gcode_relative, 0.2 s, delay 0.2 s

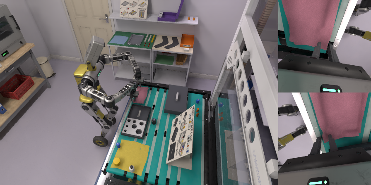R 458 -68 19, 0 0 -100, 100 -4 0, 25. L 467 144 19, 1 0 -100, -100 4 -1, 25. Base. Camera 826 -1231 1370, -18 68 -71, 98 21 -4

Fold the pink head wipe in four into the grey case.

T1 G91 G1 X7.9 Y7.2 Z17.1 A0.6 B-2.0 C-10.2 S35.9
T2 G91 G1 X0.5 Y-4.5 Z16.0 A-1.6 B-4.7 C10.1 S35.9
